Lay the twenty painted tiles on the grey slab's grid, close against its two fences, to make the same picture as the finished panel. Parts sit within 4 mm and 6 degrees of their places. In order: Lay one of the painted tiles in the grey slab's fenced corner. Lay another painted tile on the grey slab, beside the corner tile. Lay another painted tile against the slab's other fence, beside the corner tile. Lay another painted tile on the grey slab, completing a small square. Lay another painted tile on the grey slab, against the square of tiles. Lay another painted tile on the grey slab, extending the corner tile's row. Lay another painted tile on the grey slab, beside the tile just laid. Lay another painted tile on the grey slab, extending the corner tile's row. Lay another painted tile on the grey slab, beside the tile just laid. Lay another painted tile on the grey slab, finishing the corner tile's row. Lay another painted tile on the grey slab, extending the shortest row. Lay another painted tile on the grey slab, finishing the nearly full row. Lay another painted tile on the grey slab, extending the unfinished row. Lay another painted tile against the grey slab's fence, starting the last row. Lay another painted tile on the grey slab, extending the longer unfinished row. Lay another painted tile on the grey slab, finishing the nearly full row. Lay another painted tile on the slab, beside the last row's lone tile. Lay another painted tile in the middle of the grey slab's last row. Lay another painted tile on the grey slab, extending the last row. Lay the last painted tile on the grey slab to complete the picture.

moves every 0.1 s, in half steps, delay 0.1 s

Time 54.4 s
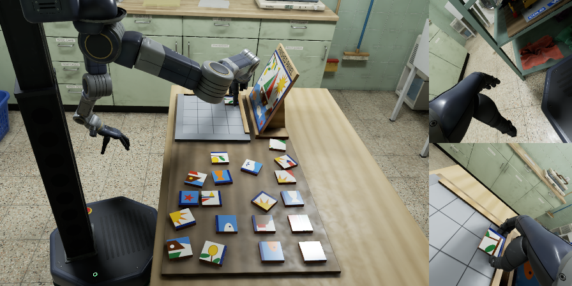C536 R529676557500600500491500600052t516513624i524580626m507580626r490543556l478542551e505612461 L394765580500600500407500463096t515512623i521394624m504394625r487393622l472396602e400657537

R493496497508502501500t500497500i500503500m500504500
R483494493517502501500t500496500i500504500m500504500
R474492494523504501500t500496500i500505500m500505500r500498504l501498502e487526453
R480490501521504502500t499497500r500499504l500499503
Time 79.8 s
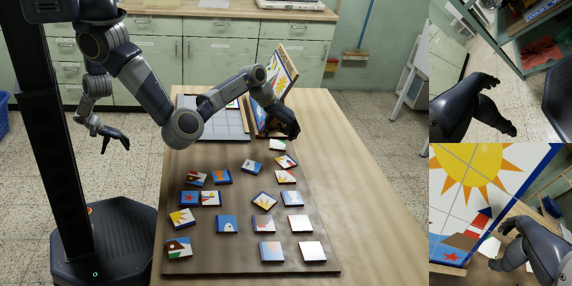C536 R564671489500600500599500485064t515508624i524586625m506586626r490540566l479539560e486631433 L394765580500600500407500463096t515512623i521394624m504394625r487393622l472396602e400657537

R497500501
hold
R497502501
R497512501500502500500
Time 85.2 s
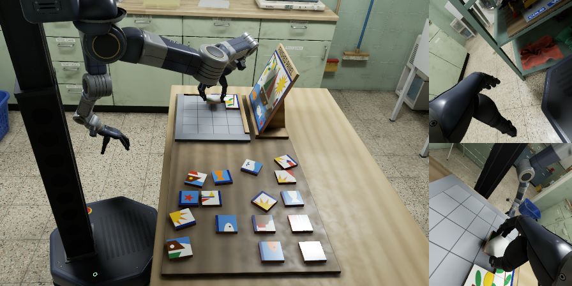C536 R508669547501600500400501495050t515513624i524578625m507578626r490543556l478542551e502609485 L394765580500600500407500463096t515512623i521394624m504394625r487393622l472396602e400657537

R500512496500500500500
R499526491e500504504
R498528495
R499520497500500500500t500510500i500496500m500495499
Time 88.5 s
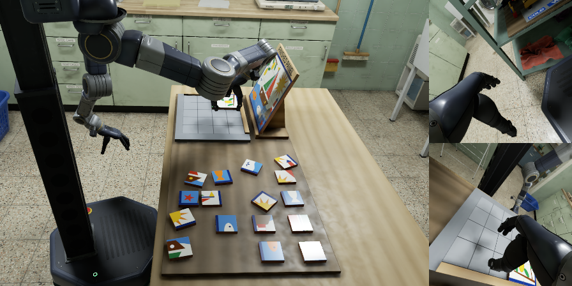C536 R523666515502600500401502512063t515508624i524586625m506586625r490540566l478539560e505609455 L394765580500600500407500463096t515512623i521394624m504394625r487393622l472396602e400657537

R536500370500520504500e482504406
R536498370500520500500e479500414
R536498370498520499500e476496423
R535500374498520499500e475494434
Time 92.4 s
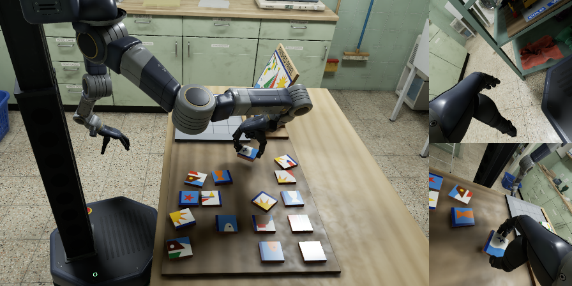C536 R534667468501600500417501556050t515514624i523579626m506579625r490540560l479539554e491612421 L394765580500600500407500463096t515512623i521394624m504394625r487393622l472396602e400657537

R439494611502554501500e467542486
R438498615502554501500e470544494
R438500615502556501500r499501498l500501498e474542500
R438500615500556500500e480538507
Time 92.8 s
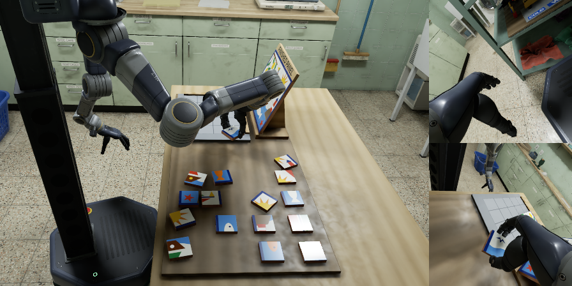C536 R521666492500600499445501583050t515514624i523579626m506579625r490541558l479540553e485621419 L394765580500600500407500463096t515512623i521394624m504394625r487393622l472396602e400657537

R437500617500556500500e488532514
R437500617503556499500r500502499l500501499e496528524
R438500615503556499500
R438500615500554500500
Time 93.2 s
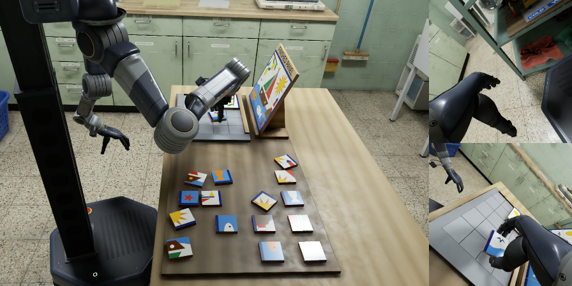C536 R508666516500600499484501599050t515514624i523579626m506579625r490542556l478541551e484627424 L394765580500600500407500463096t515512623i521394624m504394625r487393622l472396602e400657537

R437500617500554500500
R437500617501556498500
R438500615501556498500
R438500615501556498500
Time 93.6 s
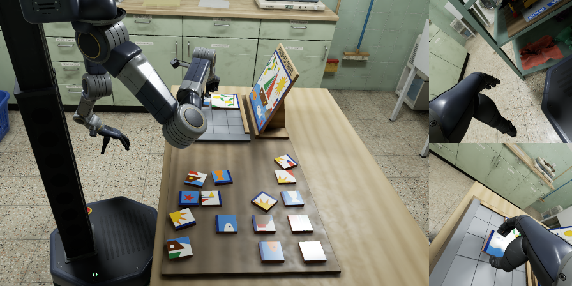C536 R493666544499600499529501596050t515514624i523579626m506579625r490543556l478542550e489633444 L394765580500600500407500463096t515512623i521394624m504394625r487393622l472396602e400657537

R438500615501556498500
R439502616501556498500e497504659
R439502616501556498500e487488663
R438500613501556498500e469478665
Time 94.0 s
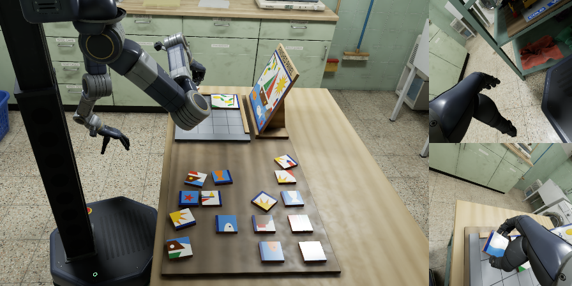C536 R482666566499600500561501579050t515514624i523579626m506579625r490543556l478542550e489635477 L394765580500600500407500463096t515512623i521394624m504394625r487393622l472396602e400657537

R438500609501554498500e451470655
R443502602501550498500e438462641
R452504584501542498500e436464612
R463506565500532500500
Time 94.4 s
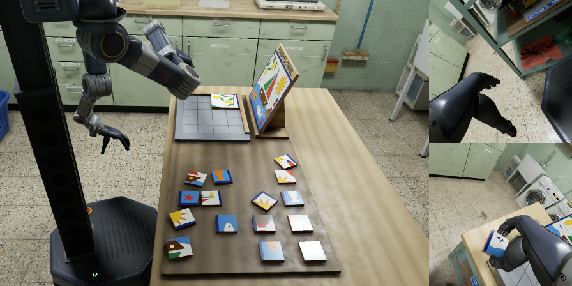C536 R468667591500600499588500547050t515514624i523579626m506579625r490543556l478542550e477627508 L394765581500600500407500463096t515512623i521394624m504394625r487393622l472396602e400657537

R474508541502522501500
R485506522503512499500
R495504507
hold
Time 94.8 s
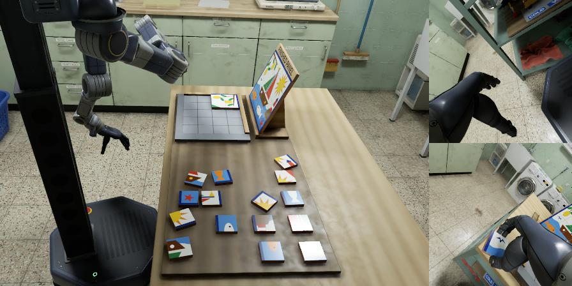C536 R465668598500600500593500537050t515514624i523579626m506579625r490543556l478542550e470625515 L394765580500600500407500463096t515512623i521394624m504394625r487393622l472396602e400657537

hold
R499498497500500500500
B500500499
B500498491
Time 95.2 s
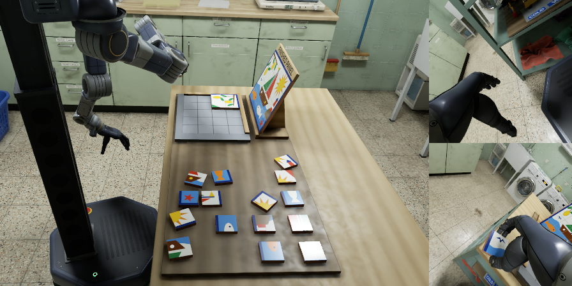C536 R465668598500600500593500537050t515514624i523579626m506579625r490543556l478542550e470625515 L394765580500600500407500463096t515512623i521394624m504394625r487393622l472396602e400657537

B500494475
R500498496 B500489458
B499486445
B499484437
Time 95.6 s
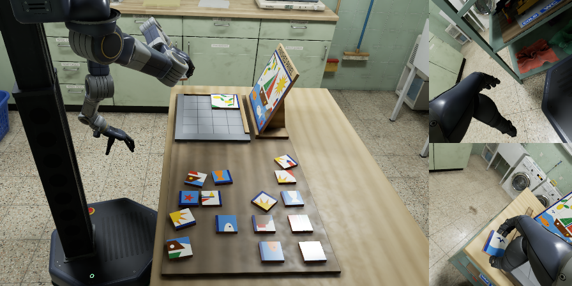C536 R476668586500600500597500526050t515514624i523579626m506579625r490543556l478542550e472625503 L404765576500600500403500474096t515512623i521394624m504394625r487393622l472396602e405657532

B499484435
B500485440
B500488450
B500491464
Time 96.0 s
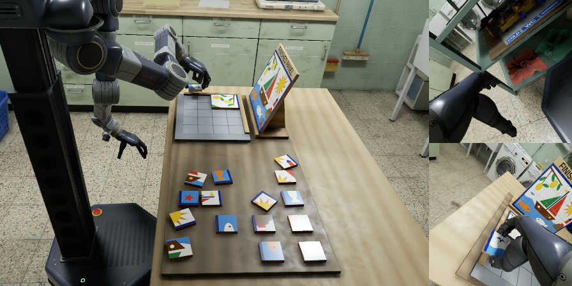C536 R492668564500600500600500508050t515514624i523579626m506579625r490543556l478542550e473625483 L419765567500600500400500492096t515512623i521394624m504394625r487393622l472396602e412657524

B499495481
hold
hold
hold
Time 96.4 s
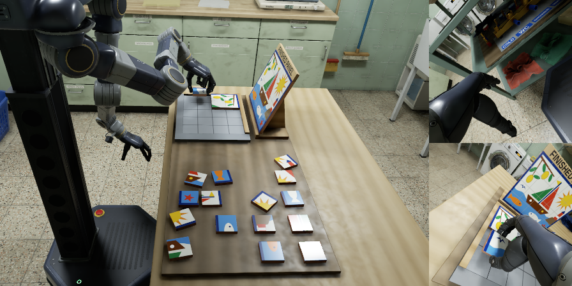C536 R494668559500600500600500505050t515514624i523579626m506579625r490543556l478542550e472625480 L421765566500600500400500495096t515512623i521394624m504394625r487393622l472396602e413657522

hold
hold
Rt502512499i500494499m499494499
hold
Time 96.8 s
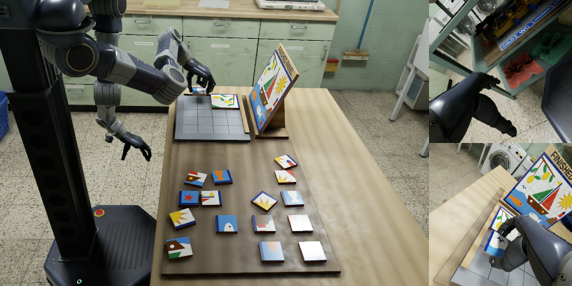C536 R494668559500600500600500505050t516514624i524579626m506579625r490543556l478542550e472625480 L421765566500600500400500495096t515512623i521394624m504394625r487393622l472396602e413657522

hold
R496514498
R494530498
R496530498
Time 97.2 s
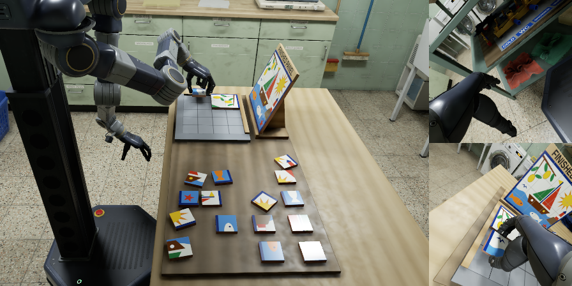C536 R494672559500600500600500505050t517513624i524579625m506579625r490543556l478542550e471626479 L421765566500600500400500495096t515512623i521394624m504394625r487393622l472396602e413657522

R498522500t500509499i500496499m500496499
R498514502t500503500i500499500m500499500
R498508502t500499500i500501500m500501500
R498500502502500496500t500498500i500502500m500502500
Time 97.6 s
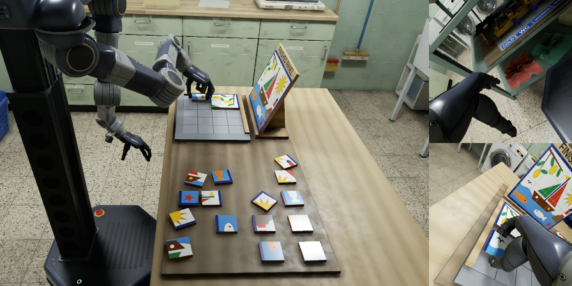C536 R494676560500600500600500505052t517512624i524580625m506580625r490543556l478542550e470627480 L421765566500600500400500495096t515512623i521394624m504394625r487393622l472396602e413657522

R496494500503500490500t500497500i500503500m500503500
R494490496501500482500t500496500i500504500m500504500
R495490492502500476500t499496500i500505500m500505500r500498504l500498504
R500492494501500478500l500499503
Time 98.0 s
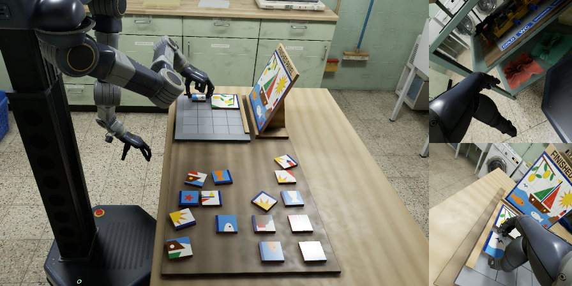C536 R493674560512599501599488505060t516509624i524584625m506584625r490543556l478541551e470628479 L421765566500600500400500495096t515512623i521394624m504394625r487393622l472396602e413657522

R510494497501500484500t499499500r500498507l501498506
R520496501501500490500r500499505l501499502
R526498504r500500503l501498503
R522498503r500500502l501499503
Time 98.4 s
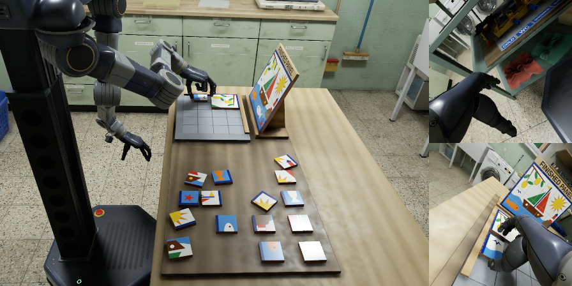C536 R498674560520598502598480505064t515507624i524586625m506586625r490540563l479539556e470628479 L421765566500600500400500495096t515512623i521394624m504394625r487393622l472396602e413657522

R516498501m501500500r500500502
R508498501500500500500r500500502
Rr500500502
Rl500501501
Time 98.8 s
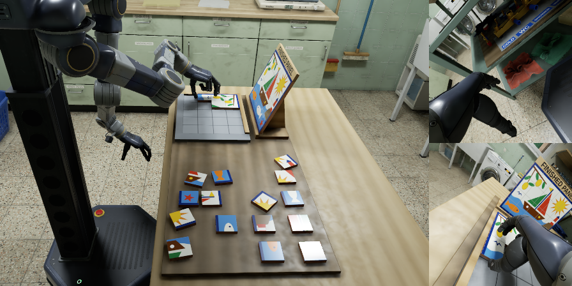C536 R500673561520598501598480505064t515507624i524586625m507586625r490540566l479539559e470627480 L421765566500600500400500495096t515512623i521394624m504394625r487393622l472396602e413657522

hold
Rt499502500
hold
R498500496
R498500494t500502500
R498500494
hold
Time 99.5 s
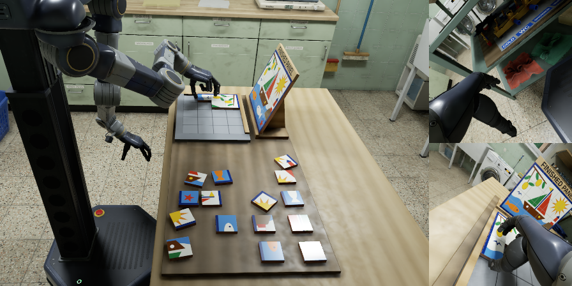C536 R500674560520598501598480505064t515507624i524586625m507586625r490540566l479539559e470627479 L421765566500600500400500495096t515512623i521394624m504394625r487393622l472396602e413657522

Rt500502500
hold
R496498498
R490496497
R488486495500500502500e506494498
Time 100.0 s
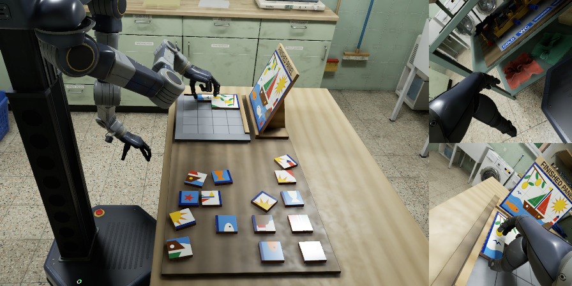C536 R499673560520598501598480505062t515509624i524586625m507586625r490540566l479539559e470628479 L421765566500600500400500495096t515512623i521394624m504394625r487393622l472396602e413657522

R493464490500496506500t500499500e517488489
R500456470499490510500e528496466
R504470442499482514500e534512430
R508488412497472516500e535528394
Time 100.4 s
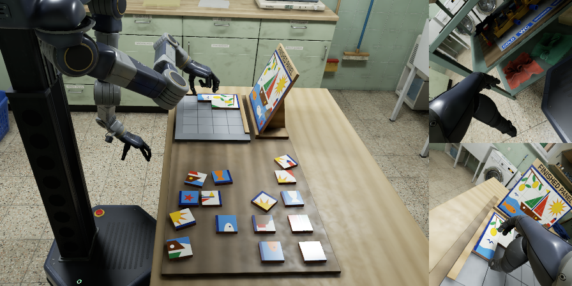C536 R499667554513599502598487513063t515508624i524586625m507586625r490540566l479539559e476627471 L421765566500600500400500495096t515512623i521394624m504394625r487393622l472396602e413657522

R511496386495464518500e525536365
R510498370495458516500e510536346
R509498364495456512500e490532339
R507500364496456508500
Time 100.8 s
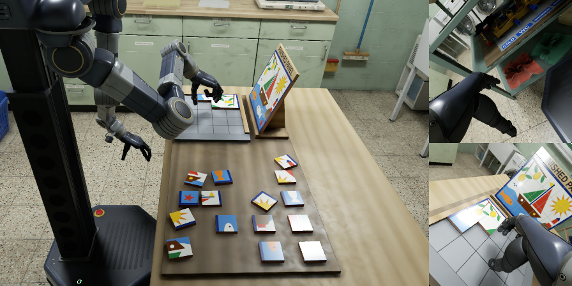C536 R501666527502600501591498542063t515508624i524586625m507586625r490540566l479539559e478635439 L422765566500600500400500495096t515512623i521394624m504394625r487393622l472396602e413657522

R506500366498456504500e427544357
R506498366500456502500e387562387
R508498366500456500500e379552410
R510498366498456498500
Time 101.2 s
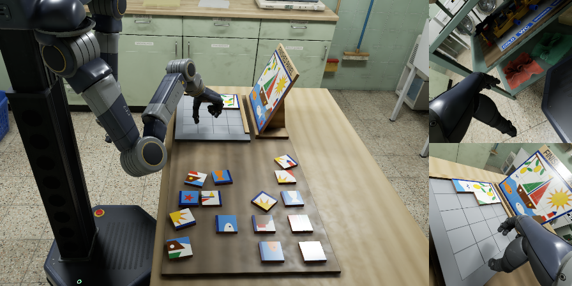C536 R502666499500600501572499569063t515508624i524586625m507586625r490540566l479539559e457646413 L421765566500600500400500495096t515512623i521394624m504394625r487393622l472396602e413657522

R511500364498456500500
R511502360498456500500
R511502358498454500500
R509502358496454502500
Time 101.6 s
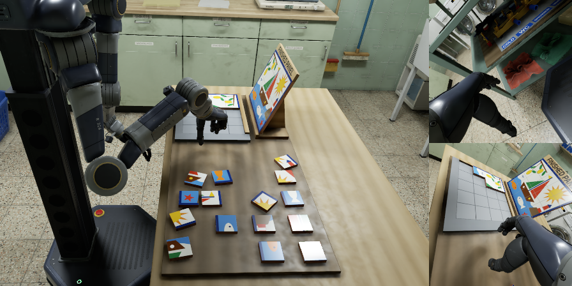C536 R504666469501600501545499589063t515508624i524586625m507586625r490540566l479539559e442642396 L421765566500600500400500495096t515512623i521394624m504394625r487393622l472396602e413657522

R509500358496454502500
R509500360498454500500
R508502366500456500500
R508506378498460502500e506458466
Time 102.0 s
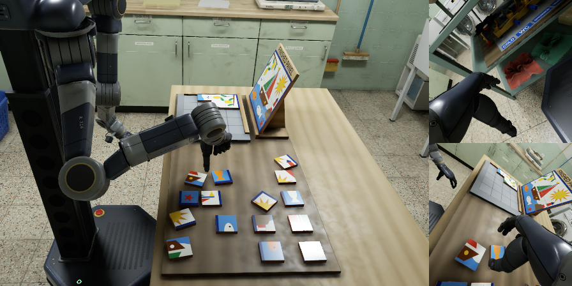C536 R506667440501600501514499599063t515508624i524586625m507586625r490540566l479539559e437635386 L421765565500600500400500495096t515512623i521394624m504394625r487393622l472396602e413657522

R504512400498466502500e512456467
R503518424498474500500e511466477
R501520452498484500500e507482488
R500518474498490500500
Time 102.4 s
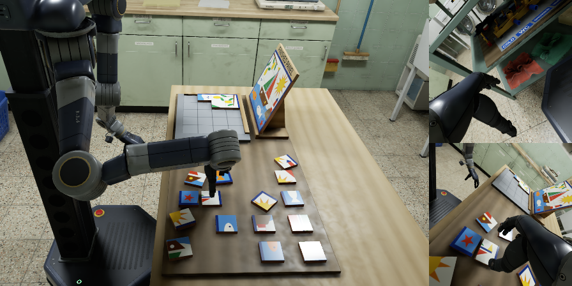C536 R507670422500600501494499600063t515508624i524586625m507586625r490540566l479539559e439628381 L421765565500600500400500495096t515512623i521394624m504394625r487393622l472396602e413657522

hold
R500502498
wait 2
R498498502
hold
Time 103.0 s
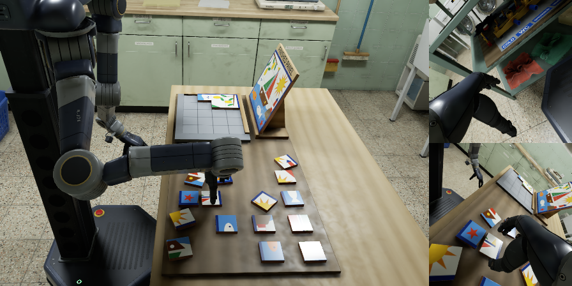C536 R508672421500600500492500600063t515508624i524586625m507586625r490540566l479539559e440628381 L421765565500600500400500495096t515512623i521394624m504394625r487393622l472396602e413657522

R498498504
R498498506
hold
hold
R498512502
